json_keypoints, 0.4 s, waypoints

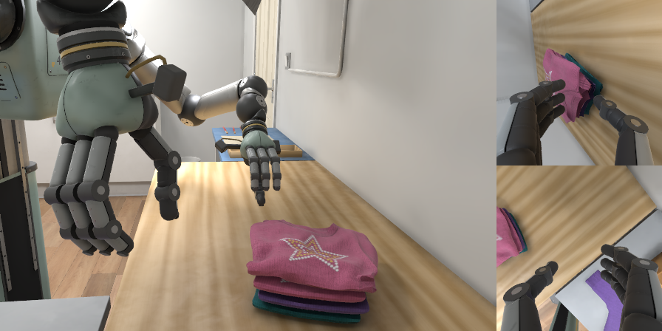R 426 -414 245, 24 -9 -97, -37 -93 -1, 66, tips 0 -43 145, 23 42 147, 0 41 146, -23 42 147. L 510 29 128, 21 -73 -65, -18 62 -76, 44, tips 0 32 145, 23 -30 147, 0 -30 147, -23 -30 147. Base. Camera 573 -744 398, -12 96 -27, 99 13 3
{"right": {"points": [397.1, -403.4, 360.6, 442.2, -374.1, 245.0, 410.4, -454.4, 244.4], "thumb": [0.0, -42.9, 144.9], "index": [23.0, 41.6, 146.7], "middle": [0.0, 41.2, 146.5], "ring": [-23.0, 41.6, 146.6]}, "left": {"points": [484.4, 117.2, 205.6, 504.4, 49.0, 103.8, 516.0, 9.5, 152.6], "thumb": [0.0, 31.5, 144.8], "index": [23.0, -29.8, 146.8], "middle": [0.0, -30.0, 146.8], "ring": [-23.0, -29.9, 146.8]}, "base": [0.0, 0.0, 0.000]}

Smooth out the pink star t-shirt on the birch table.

{"right": {"points": [397.1, -403.5, 360.6, 442.3, -373.8, 245.0, 410.3, -454.7, 244.4], "thumb": [0.0, -43.3, 144.9], "index": [23.0, 41.8, 146.7], "middle": [0.0, 41.5, 146.5]}, "left": {"points": [483.5, 116.2, 190.9, 505.3, 41.7, 94.9, 515.2, 8.0, 140.7], "thumb": [0.0, 26.6, 143.8], "index": [23.0, -26.8, 145.8], "middle": [0.0, -27.0, 145.8], "ring": [-23.0, -26.9, 145.8]}, "base": [-0.2, -0.1, 0.000]}
